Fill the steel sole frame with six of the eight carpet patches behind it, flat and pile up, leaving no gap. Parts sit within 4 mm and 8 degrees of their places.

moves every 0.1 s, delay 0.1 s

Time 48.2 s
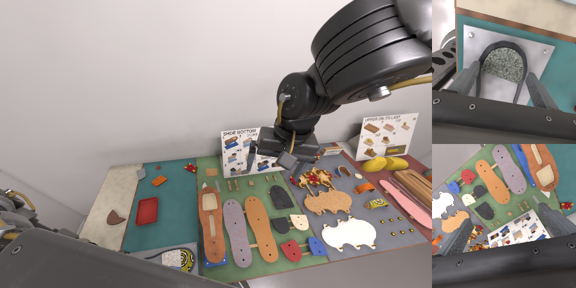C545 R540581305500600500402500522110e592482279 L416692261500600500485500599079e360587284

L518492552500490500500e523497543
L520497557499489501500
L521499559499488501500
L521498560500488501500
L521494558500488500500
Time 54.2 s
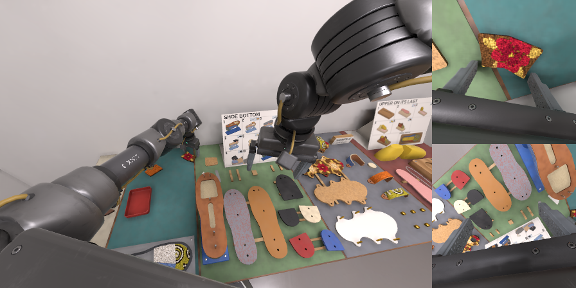C545 R540581305500600500402500522110e592482279 L465669398500600500410500544086e459579337

L500500500500500500460
L500500500500500500460
L500500500500500500490
L500500500500500500490
L500500500500500500490
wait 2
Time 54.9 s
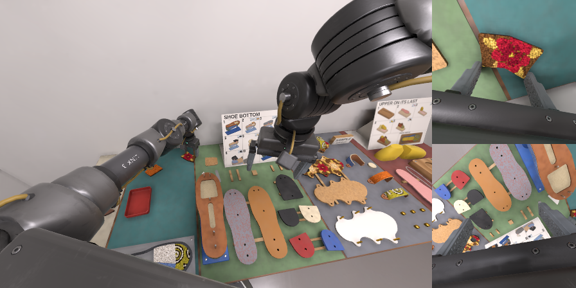C545 R540581305500600500402500522110e592482279 L465669398500600500410500544072e459579337

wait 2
R500498500 L500498500
R500492500e500492500 L500492500e500492500
R500484500e500483500 L500484500e500484500
R500476499e500477500 L500475499e500476500
R500472499e501475498 L500471498e499473501
R500472499e500475498 L500472499e499474501
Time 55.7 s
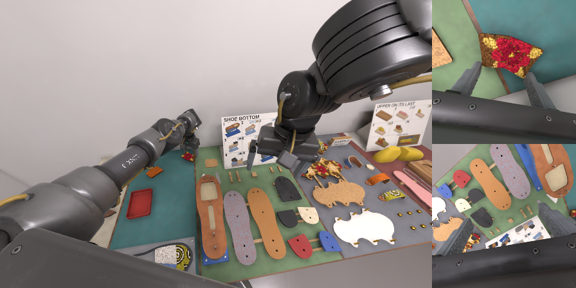C545 R540581305500600500402500522110e592482278 L465669398500600500410500544072e459579337

R500476500e500477499 L500476499e500477500
R500479500e500479500 L500479500e500479500
R500480501e500479500 L500479500e500479500
R500481500e500480501 L500481500e500480500
R500484499e499481504 L500484500e500483499
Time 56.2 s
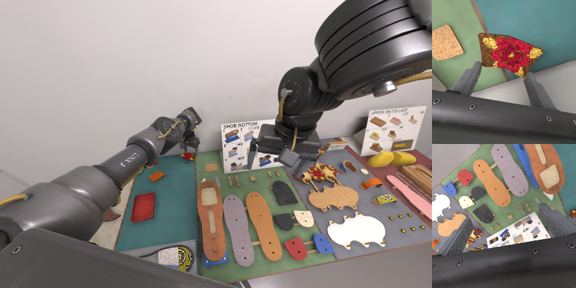C545 R540580305500600500402500522110e592480277 L465668398500600500410500544072e459577337

R500491499e499487504 L500491499e501490498
hold
hold
hold
hold
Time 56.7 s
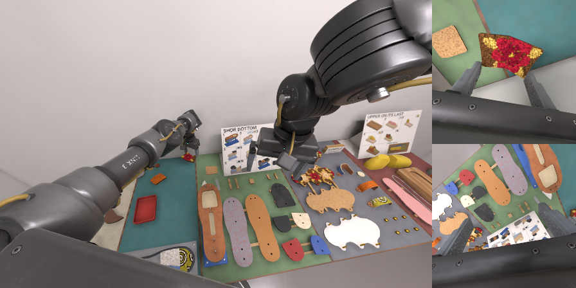C545 R541582305500600500402500522110e592482279 L465670398500600500410500544072e459580337

hold
L497501492500506500500e482489506
L496501485500513500500e462481511
L494499478500519500500e444481511
L492499469500526500500e434488506
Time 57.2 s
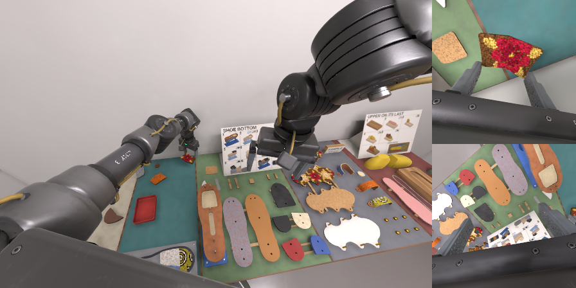C545 R540581305500600500402500522110e591482279 L464670396500600500414500551072e452576339

L491499463500533499500e434491500
L490501455499540499500e441491495
L488504448499545500500e450490494
L487507443499547500500
L486508442499548500500
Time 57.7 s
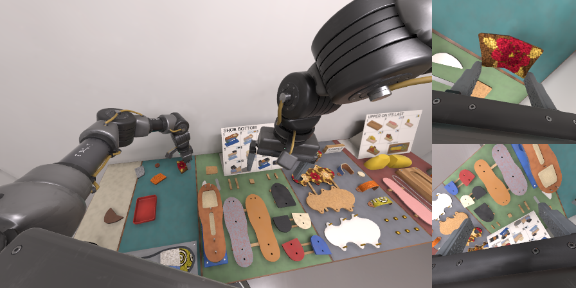C545 R541581305500600500402500522110e592482279 L459671373500600501467499594072e418570338

L486509443498548500500
L486510443498548499500
L487510443498548499500e477497492
L487510444499548499500
L487510444499548499500
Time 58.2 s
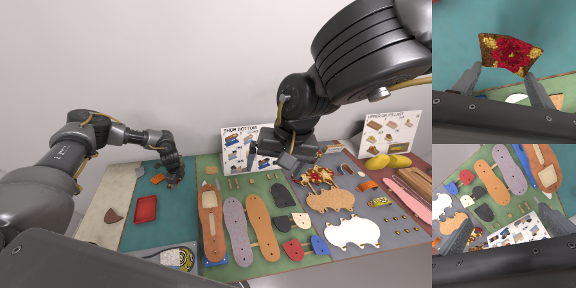C545 R541581305500600500402500522110e592482279 L452676345501600499549500587072e404568334

L486511443499548499500
L487511443499548498500e479516486
L487511445499547498500
L486511444499548498500e477522482
L487509444500548497500e479522480
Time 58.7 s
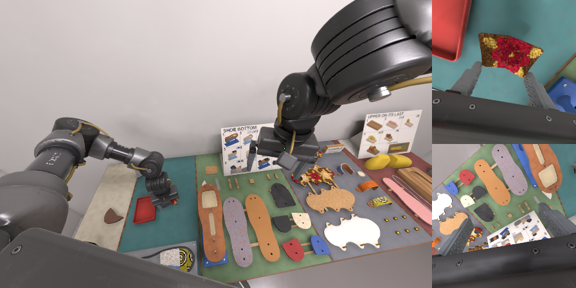C545 R541581305500600500402500522110e592482279 L445681317502600497598499521072e394576327

L487506444500548497500
L487502445500548497500e480520478
L486501444501548497500
L487500444501548497500
L487500445501547497500
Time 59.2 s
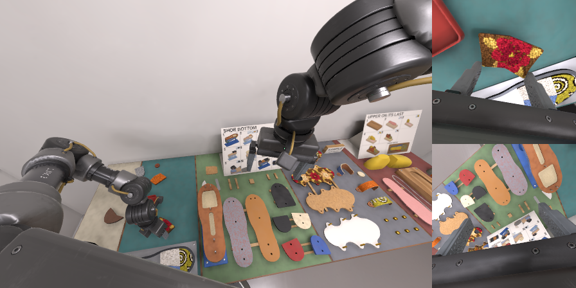C545 R540582305500600500402500522110e592482279 L438683288504600496581494441072e384586316

L487501447501546497500
L489504453501541497500
L491506462501534498500
L494509474501523499500
L496509484501514499500
